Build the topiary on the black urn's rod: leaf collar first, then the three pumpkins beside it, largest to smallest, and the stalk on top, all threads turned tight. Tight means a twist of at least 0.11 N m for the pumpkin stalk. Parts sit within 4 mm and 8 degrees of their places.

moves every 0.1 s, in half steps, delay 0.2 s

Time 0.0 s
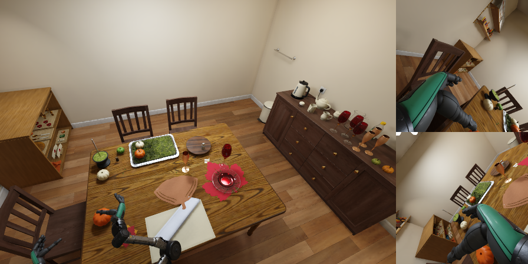C543 R391742363410514542544517588096t515488623i521606624m504606625r487607622l472604602e477796322 L305796334519520596598487483096t515512623i521394624m504394625r487393622l472396602e323839219

hold
R500492498e489502502 L500492498
R501478496e473504501 L500478498e500482498
R503462495502500500500e462496495 L500462498502500500500e501464496
R501450496e458486494 L500450498e503452496
R501444496e454476495 L501442496e502448502
R500448500e461472492 L500446498e502450502
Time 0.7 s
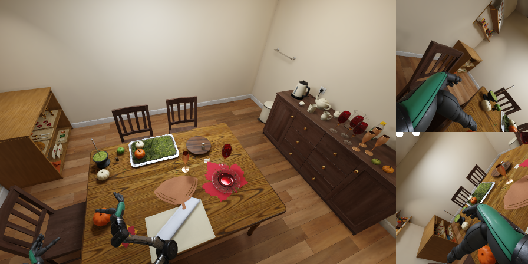C543 R391735362410514542544517588096t515488623i521606624m504606625r487607622l472604602e470795322 L305788334519519596598488483096t515512623i521394624m504394625r487393622l472396602e323833219

R500456502e470474488 L500456500e503452496
R500460502e474474487 L500462502e503452495
R500462500e476474485 L500462502e502452492
R500460502e473474484 L500460500e501452494
R498460502e469476484 L500462500e503452495
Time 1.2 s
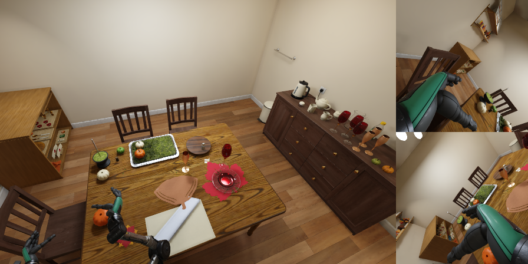C543 R391722362410514542544517588096t515488623i521606624m504606625r487607622l472604602e461788319 L305776334519519596598487483096t515512623i521394624m504394625r487393622l472396602e323820219

R498464502e465478481 L500466500e504454493
R499474504e464486475 L500474500e504456489
R499490504498500500500e462500478 L498488502498500500500e502470490
Re470506488
hold
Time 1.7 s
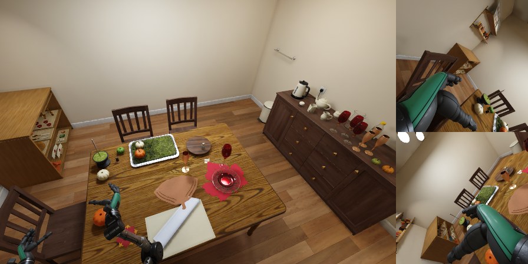C543 R391714362410514542544517588096t515488623i521606624m504606625r487607622l472604602e452783314 L305768334519519596598487483096t515512623i521394624m504394625r487393622l472396602e324809217

hold
R500496500
hold
Rm500497500
Ri498500500m500480498r500487501l500497502 L500498498
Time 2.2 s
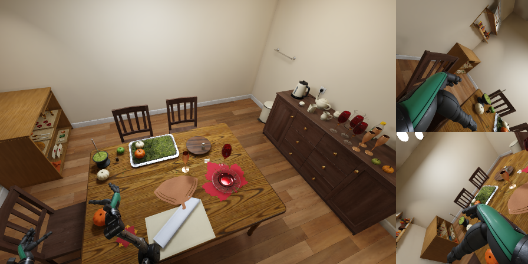C543 R391715363410514542544518588096t515488623i521606624m504606625r487607622l472604602e450784314 L305769335519520596598487483096t515512623i521394624m504394625r487393622l472396602e324809217

Ri496500500m501453483r500460494l502476507
Ri495500500m502443459r502439468l506444494
Ri496500500m502459454r503448450l507438465
Rm501483466r502474452l505460454
Rm501497485r501494473l502489463
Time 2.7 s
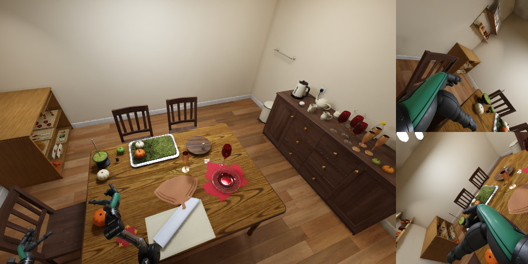C543 R391715363410514542544518588073t515488623i516605624m505547590r489546594l477550598e450784314 L305769334519520596598487483096t515512623i521394624m504394625r487393622l472396602e324809217

Rl500500487
Rl501500497
Rr500500499l501500498 Lt500502500i500497499m500499500
Lt500509496i500490495m500494497r500497499l500499499
Lt500516491i500483489m500487492r500492495l499494496
Lt503520487i500480485m500480486r500482488l498487490
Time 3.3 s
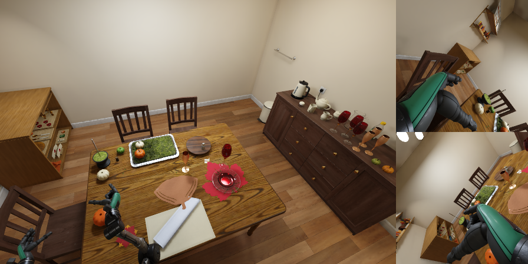C543 R391715363410514542544517588072t515488623i515605624m506544575r490540567l479538562e450784314 L305769334519520596598487483096t515513623i521393624m504393625r487393622l472396602e324809217

Rl500500499 Lt500516488i500484487m500485489r500480485l498483486
Lt501510491r500486489l498485485
Lt498504495i500496496m500494494r500493494l499491490
Lt498502498m500496496r500497497l499495493
R500500500 Lr500498498
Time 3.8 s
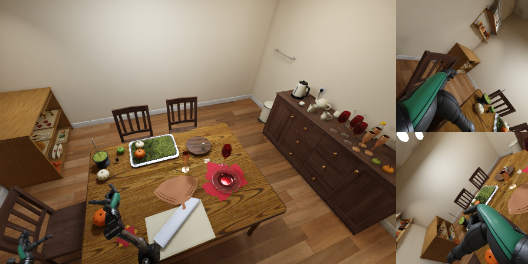C543 R391715363410514542544517588072t515488623i515605624m506544575r490540566l479539560e450784314 L305769334519520596598487483096t516535608i521371608m504374612r487372607l470379588e324809217

R499512504500500498500 L505504505498502502500t500500499
R500530508499500494500 L511508515495506503500
R503552515498498489500 L518514524493510507500
R504570521497496485500 L524520531490512510500
R503586527498496481500 L529524536487516512500
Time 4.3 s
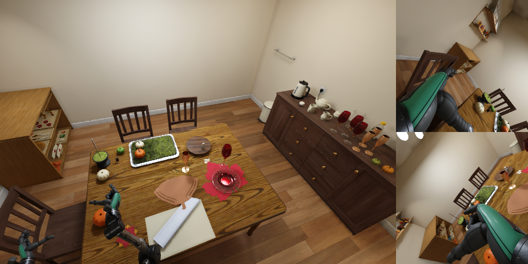C543 R391719364411517542544516588072t515488623i515605624m506544575r490540566l479539560e453787311 L306770336522522595597488481096t515536606i521370607m504370608r487369604l470377586e323808218

R500594529496496479500 L534528544485520511500
R500598531496496479500e543526458 L536528546485520513500
R502600531496496479500 L537530548485520513500
R503600525496496479500 L539530549485520513500e476482536
R504600519496496479500 L539530549485520513500
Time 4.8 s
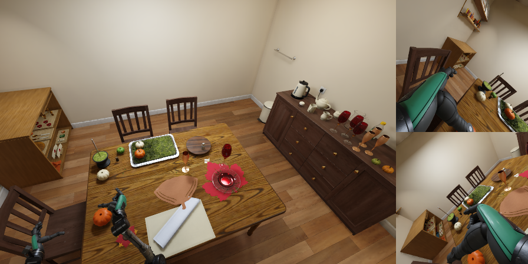C543 R391743371414534537543511590072t515488623i515605624m506544575r490540566l479539560e463795300 L315778347533536587594496466096t515536606i521370607m504370608r487369604l470377586e318805225

R502602509496496479500 L537530548483520515500
R502602498496496479500 L539530549483522515500
R503600484496496479500e538510454 L540532547485522513500
R505598473496496479500e540508453 L538532546485520513500
R507596463496494479500 L536536544483520513500
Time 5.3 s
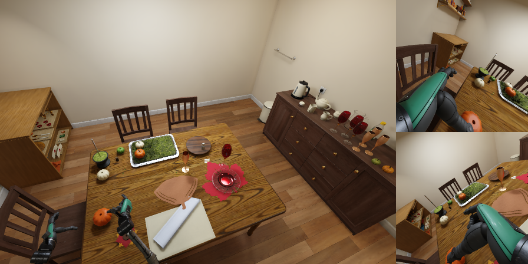C543 R393774373421553532541506591072t515488623i515605624m506544575r490540566l479539560e471799289 L327788361543554572585502448096t515536606i521370607m504370608r487369604l470377586e315800237

R506596460496494479500 L534538544483520513500
R506594460498496479500 L531542541485520513500
R504596460496496479500 L529546538485520515500
R506596460496496479500e524500462 L530548535485520515500e492468539
R504596460496496479500e521498465 L526550532485520513500e486460540
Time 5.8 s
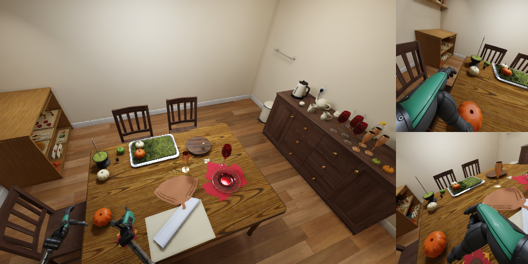C543 R395797363430566527538502593072t515488623i515605624m506544575r490540566l479539560e478801275 L335798370547568557575503434096t515536606i521370607m504370608r487369604l470377586e315794248

R506596460496496479500 L520554531485520513500e496464538
R506594460496494479500 L521554529485518513500e513472539
R505588462496494481500 L520548524487516512500
R504580468497496483500 L518540522490514510500
R501562474499498485500 L515530517492512509500
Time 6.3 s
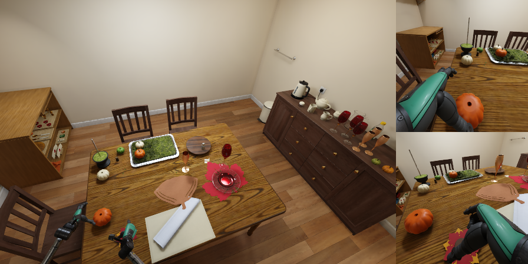C543 R396823352443579522533498594072t515488623i515605624m506544575r490540566l479539560e483801267 L342812378546580538561502421096t515536606i521370607m504370608r487369604l470377586e316786258

R502546480498498489500 L510524512493508507500
R502526488 L505514507495504503500
R501510496498500498500
hold
hold
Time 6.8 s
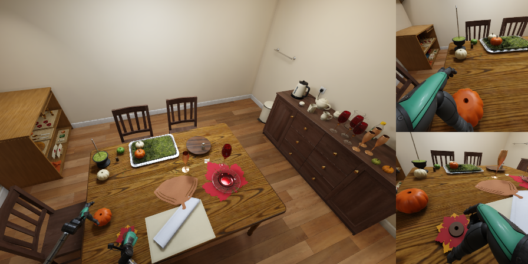C543 R397836347450584520531496595072t515488623i515605624m506544575r490540566l479539560e482802263 L344819381545585529555500416096t515536606i521370607m504370608r487369604l470377585e319783263

R491504502 L505512505
R484512507 L510528510
R482524511500498500500 L510546510
R482532511e484508511 L507556507
R489538506e487506505 L502562502
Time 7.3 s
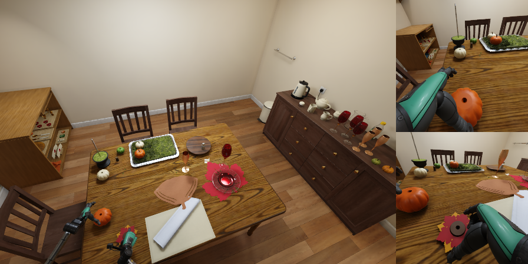C543 R395838348451585519531497595072t515488623i515605624m506544575r490540566l479539560e479803264 L346823383544585529555500416096t515536606i521370607m504370608r487369604l470377585e322782264

R495538503e490504498 L500558500
R498532500e493502495 L500548498
R500522500 L502534498
R500512500 L500518500
L500506500
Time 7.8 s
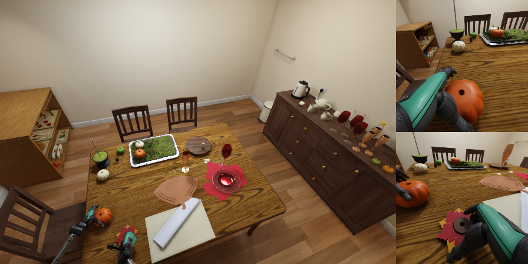C543 R393847349450585519530497595072t515488623i515605624m506544575r490540566l479539560e477804264 L346837384545585529555500416096t515536606i521370607m504370608r487369604l470376585e327783265

hold
L498500498500500502500
hold
hold
hold
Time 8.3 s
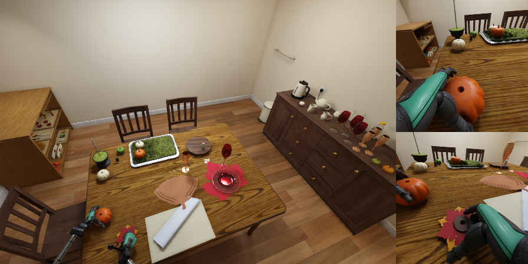C543 R393848349450585519531497595072t515488623i515605624m506544575r490540566l479539560e477804264 L346839383544585529555500416096t515536606i521370607m504370608r487369604l469376585e327783266

R502502500
R502506500
R502508498
R500508498
R500508500
R500508500
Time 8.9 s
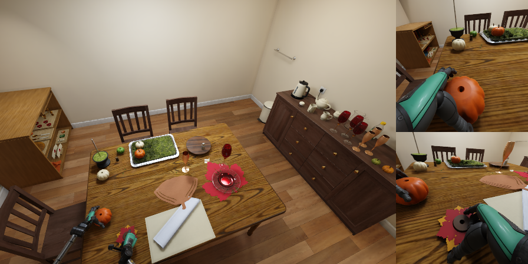C543 R393849349450585519531497595072t515488623i515605624m506544575r490540566l479539560e476804264 L346839383544585529555500416096t515536606i521370607m504370608r487369604l469376585e327783266

R500508500
R500510500
R500498500
Ri499499500
hold
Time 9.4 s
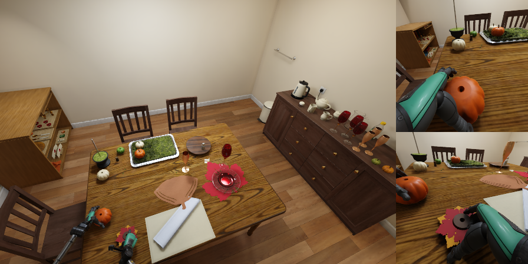C543 R393850349450585519531496595073t516487623i516606624m506544575r490540566l479539560e476805263 L346839383544585529555500416096t515536606i521370607m504370608r487369604l469376584e327783266

Ri499499500
Ri499499500
hold
Ri499499500
hold
hold
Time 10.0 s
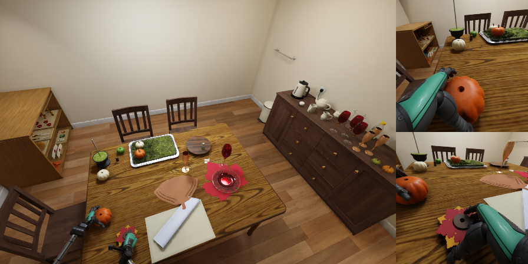C543 R393850350450585519531496595072t515487623i515606623m506544575r490540566l479539560e476805263 L346839383544585529555500416096t515536606i521370607m504370608r487369604l469376584e327783266

Ri499497501
Ri499496501
Ri500494502
Ri500494502
Ri500493502
Ri500493502
Ri500493501
hold
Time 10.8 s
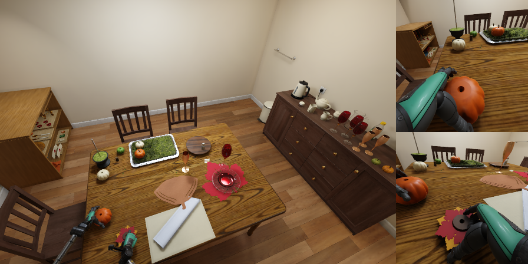C543 R393849350450585519531496595070t515488623i515602625m506544575r490540566l479539560e476805263 L346839383544585529555500416096t515536606i521370607m504370608r487369604l469376584e327783266

Ri499494501
hold
Ri499494501
Ri499493501
hold
Ri499494502
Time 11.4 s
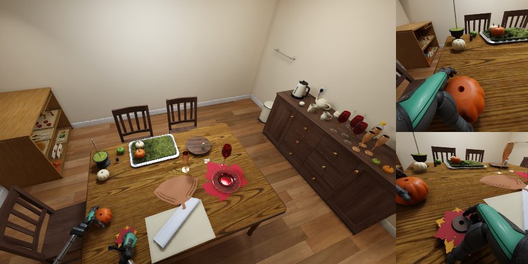C543 R393849350450585520531496595069t515487623i516598625m506544575r490540566l479539560e476805263 L346839383544585529555500416096t515536606i521370607m504370608r487369604l469376584e327783266

Rt500502501
hold
hold
Ri499496500
Ri498497500
Ri498498500
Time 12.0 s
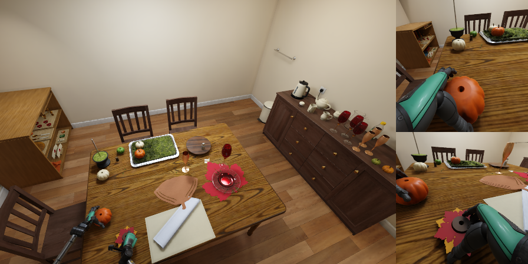C543 R393849350450585520531496595068t515487623i516597626m506544575r490540566l479539560e476805263 L346839383544585529555500416096t515536606i521370607m504370608r487369604l469376584e327783266

Ri498499500
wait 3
Ri498499500
hold
hold
Ri499500499
hold
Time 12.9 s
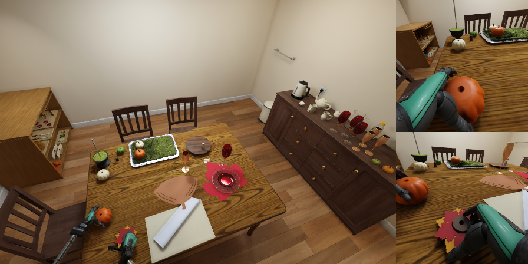C543 R393849350450585520530496595068t515488623i515598626m506544575r490540566l479539560e476805263 L346839383544585529555500416096t515536606i521370607m504370608r487369604l469376584e327783266

hold
Ri499499500
Ri499498501
Rt499500500i499497501
Ri499496501
Rt499506502i499494502 Lt500499502i500502502m500501502r500501502l501502503
Rt500501500i499493501 Lt500493507i500507506m500507506r500507506l502507508
Ri500495500 Lt500488510i500512510m500512510r500512510l502511511
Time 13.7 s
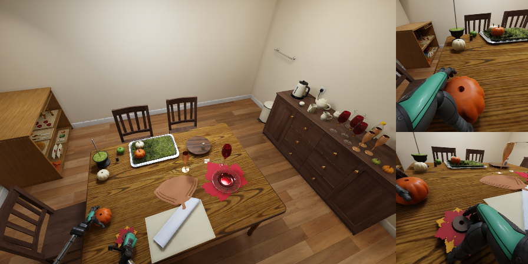C543 R393849350450585520530496595068t515488623i515598625m506544575r490540566l479539560e476805263 L346839383544585529555500416096t515536606i521370607m504370608r487369604l469376584e327783266

Ri500492499 Li500512509m500512509r500512510l502511510
Rt500508502i499499500m500500499r500500499 Lt500492506i500512509m500512509r500512509l501511509
Rt500513503i499495502m500500497r500500497l500501498 Lt500495503i500512508m500512508r500512508l500510508
Rt500514504i499494503l501500497 Lt500496502i500512507m500499499r500514506l500510507
Rt500513502i499490502m500500497r500500497 Lt500499501i500503501m500501500r500506503l500503502
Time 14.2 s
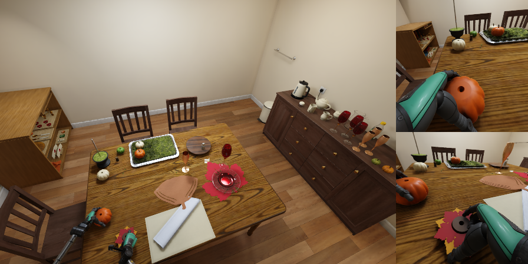C543 R393849350450585520531496595065t515490623i516597625m506544574r490540566l479539560e476805263 L346839383544585529555500416096t515523617i521384619m504384620r487384617l472390598e327783266

Rt500510501i499488501m500500497r500500497l501501497 Lt500501499i499503500m500502499
Rt500509501m500500497r500500497l501500497 Lt500493503i499505501m500506502r500498500
Ri499489501m500500497r500500497 Lt501489504i499506501m500506502r500502501
Rm500500497r500500497l500500498 Lt501488504i499504500m500504501r500503501
Lt500483504i499510503m500508503r500504501l500503501
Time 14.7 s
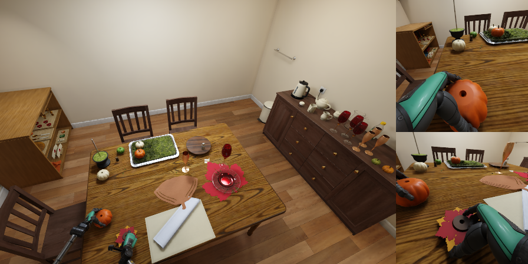C543 R393849350450585520531496595060t515496625i516598625m506544569r490540561l479539555e476805263 L346838383544585530555501416096t515522618i521392623m504389622r487392621l472396603e327783265

Rm500500497r500501497l500501498 Lt498485504
hold
R500500500m500500497l500501498 L498498500t496486503
R500492500 L498488500
R500480500500502498500m500501498r500501499l500501499 L500472502
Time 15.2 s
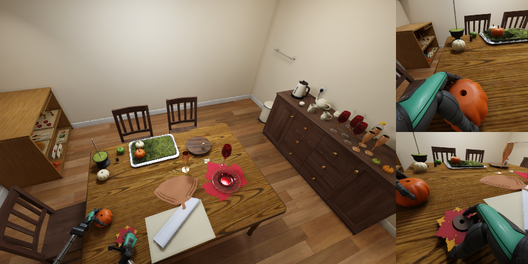C543 R393849349450585520530496595060t515496625i516598625m506544565r490540558l479540552e476805263 L346838383544585529555501416096t517519620i522392623m504392624r487395622l473402606e327783265

R500466500504502499500 L500456502i499509503r501503501
R498454498509500498500i501489502r500501499l500501499 L498440498
R498446498513500496500 L495428493
R498438502515502495500r499502499e504498503 L485420483500498498500
R496430507515502495500 L472418466500494498500
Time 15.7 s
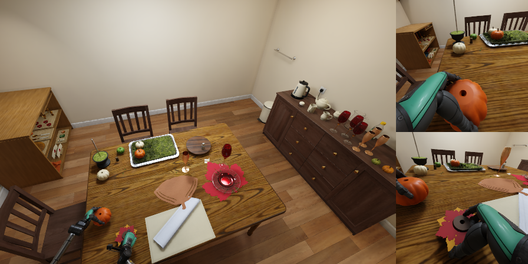C543 R393842350452585523531492595061t515496625i515597625m506545563r490541556l478542551e477804263 L346828383544585529555500416096t516519620i521392623m504392624r487394622l473403606e323783264

R493420517511504494500 L459418451500490498500t497487503
R488414528507506497500 L453418442500490500500e439506457
R485412534502508498500 L449420437500490500500
R484410538502510500500 L450422435498490500500
R486410540500510500500e452502556 L449422437498490498500i500508503r501504501
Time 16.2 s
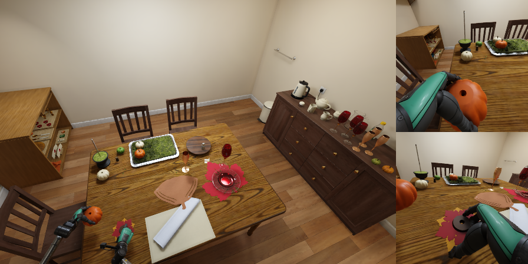C543 R392822354456583533534481592061t515495625i515597626m506545563r490543556l478542551e472806269 L337807372542585533561501421096t515519620i521392623m504392624r487394622l473402606e309785254

R486410540500510500500e451496562 L447420436500490498500
R486412538500510500500e447494563 L448420435500488500500
R486412538500508500500e443492562 L448422435498488500500
R486412538500508500500e442484564 L449420437498490500500i499508503m501508502r501505501
R486410538502510500500e442476566 L449420437500490500500
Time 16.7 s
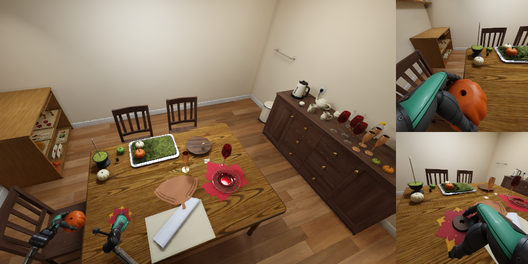C543 R388796366460583537543481588061t515495625i515597626m506545563r490543556l478542551e458805285 L322785353538585537570500428096t515518620i522392623m504391624r487394622l473402606e297783244

R486410538502510500500t499508501 L449420437500490500500
R488412538500510500500 L448420435498490498500
R488414538500510500500 L447418436498490498500t498489502i499507502r501506502
R487418536500508500500 L449422437500490500500
R487424532500508500500 L453426442500490500500
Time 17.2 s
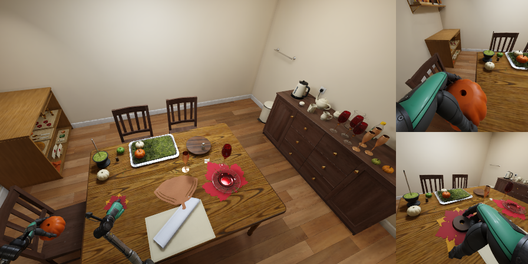C543 R385775375462583541550481585061t514495624i515597626m506545563r490543556l478542551e442796302 L310767338535585540575500434096t515518620i522391623m504391624r487394622l473402606e288777237

R490432529502506500500 L458432447500490500500e473468480
R493442525502506500500 L462440454500492500500
R494452519500506500500 L469450461500494500500
R495462515e491466527 L476462469498496500500
R496470511502502500500e502470523 L482472478498496500500
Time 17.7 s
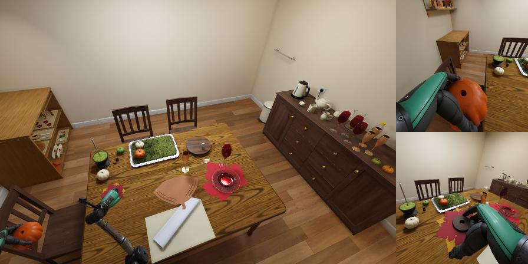C543 R382758384465583543555481581061t514495624i515597626m506545563r490543556l478542551e432785312 L298750325531585543581501441096t515518620i522391623m504391624r487394623l473402606e282770232

R498482508502502500500e503482515 L490482488
hold
hold
hold
hold
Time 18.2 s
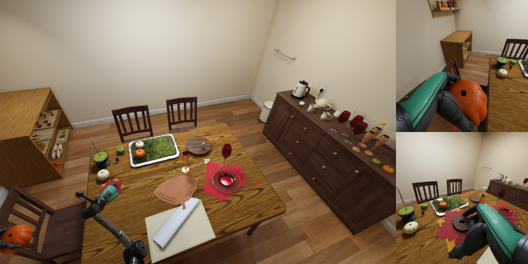C543 R381753386466583544557481580061t514495624i515597626m506545563r490543556l478542551e432781315 L295745321530585543582500443096t515518620i522391623m504391624r487394623l473402605e281768232

B499497497
B496490492
B492482485
B489474479
B486466473
Lt499490502m500508501r502506501 B483460468
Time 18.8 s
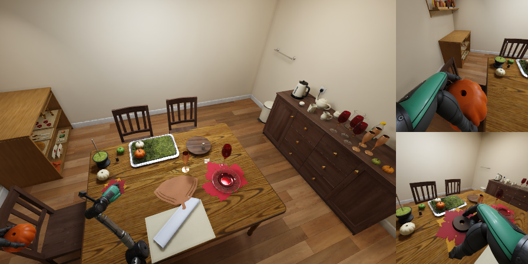C543 R393753387468583545560480578061t514495624i515597626m506545563r490543556l478542551e443781314 L305746325532585542580500440096t515518620i522391623m504391624r487394623l473401605e289768237

B481456464
B479453461
Rt501509502 B478451459
B478450459
B478451460
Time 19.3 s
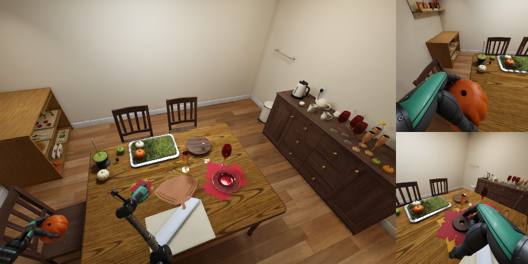C543 R436753386473583549568480570061t514495624i515597626m506545563r490543556l478542551e480781307 L341745335537585538572500431096t516519620i522392623m504392624r487395622l473401605e317768251

B479453462
B481457464
B484462468
Lt497490502r501505501 B487469474
B490476480
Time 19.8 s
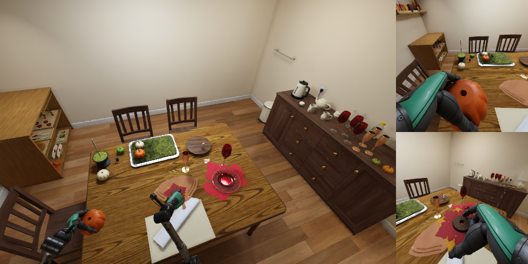C543 R485753379480583552577481560061t515495625i515597626m506545563r490543556l478542551e516781295 L384745342541585532562500421096t516519620i522392623m504392624r487395622l473401605e347768262

L492500500500500498500 B493483486
B496491493
L494500499 B501495495
B506492489
B512485478
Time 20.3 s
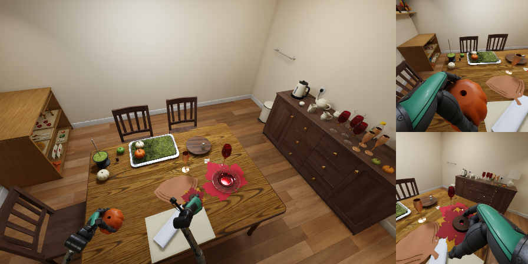C543 R504753374483583553581481556061t515495625i515597626m506545563r490543556l478542551e527781290 L401745342543585530557500418096t515519620i522392623m504392624r487395622l473401605e357768264

B517476468
B522468458
B526460448
B529455440
B532450434
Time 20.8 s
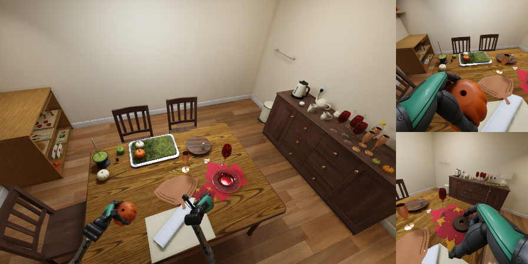C543 R530753378489583555586480547061t515495625i515597626m506545563r490543556l478542551e549781291 L424745357547585525548500412096t515519620i522392623m504392624r487395622l473401605e376768288

B534446429
B536443424
B537441422
B538440420
B538439421
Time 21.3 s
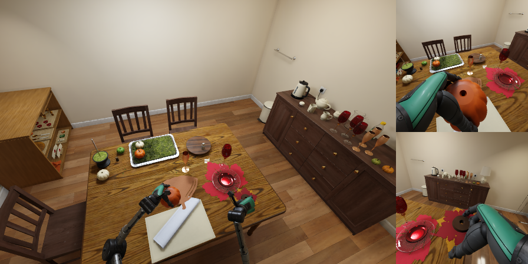C543 R596753374504583555595480523061t515495625i515597626m506545563r490543556l478542551e593781285 L488745381552585513524500403096t515519620i522392623m504392624r487395622l473400605e426768327

B537441423
B536444426
R499496496500500500500 B533448431
B531453437
R495496497 B527459445
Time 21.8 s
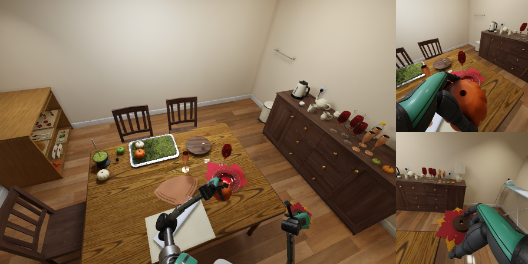C543 R665753351518583552598481496061t515495625i515597626m506545563r490543556l478542551e637781267 L564745388553585498496500400096t515519620i522392623m504392624r487395622l473400605e487768353

B524465453
B519472462
B514480472
B508488483
B504495493
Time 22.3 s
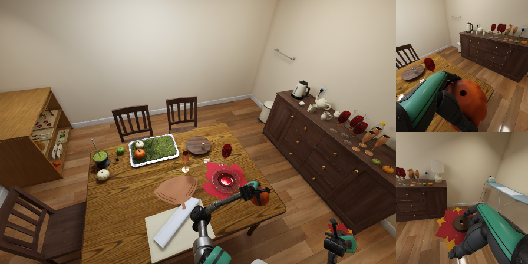C543 R704753326527583548596481479061t515495625i515597626m506545563r490543556l478542551e659781251 L611745380551585489479500402096t515519620i522392623m504392624r487395622l473400605e525768359

hold
Lt497491502i498506502m501507502
hold
hold
hold
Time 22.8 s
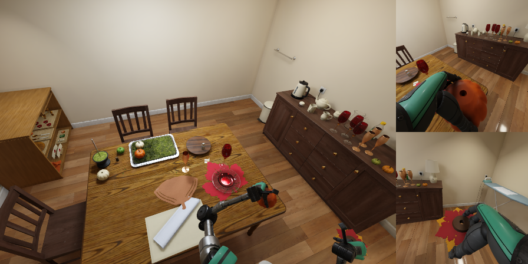C543 R707753323529583548595481477061t515495625i515597626m506545563r490543556l478542551e660781250 L615745380552585487477500403096t515519620i521392623m504392625r487395622l473400605e528768360

hold
B502498501
B505496503
B507493504
B509491505
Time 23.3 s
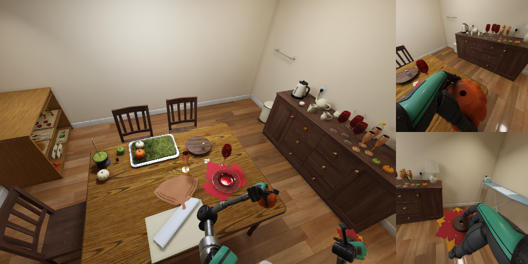C543 R708753323529583548595480477061t515495625i515597626m506545563r490543556l478542551e662781250 L615745379552585488477500403096t515519619i521393624m504392625r487395622l473400605e529768360

B512489507
B515487508
B517484509
B518482510
Rt499509501 B520481512
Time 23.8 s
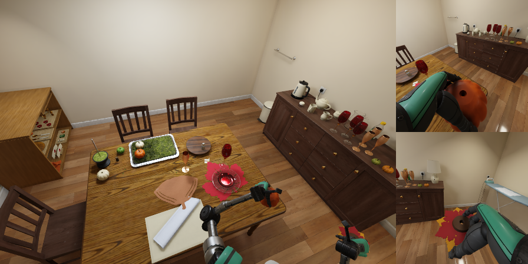C543 R714753327527583548596481479061t515495625i515597626m506545563r490543556l478542551e671781253 L621745381552585489479500402096t515519619i521393624m504392625r487395622l473400605e535768359

B523479513
B526476514
B527474515
B529473516
B531472517
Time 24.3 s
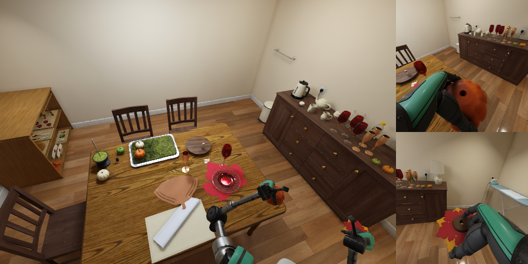C543 R727753335525583550597480484061t514495624i515597626m506545563r490543556l478542551e687781259 L631745385553585491484500401096t515519619i521393624m504392625r487395622l473400605e546768359

B533470518
B534468519
B536466519
B538465520
B539464521
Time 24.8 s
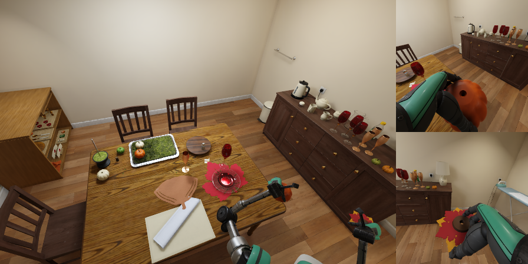C543 R746753349521583551598481491061t514495624i515597626m506545563r490543556l478542551e710781269 L647745391553585495491500400096t515519619i521393624m504392625r487395622l473400605e563768359

Rt501509502 Lt499491502i499506502m500507501r501505501 B540463522
B541462523
B543461523
B544460524
B544460524
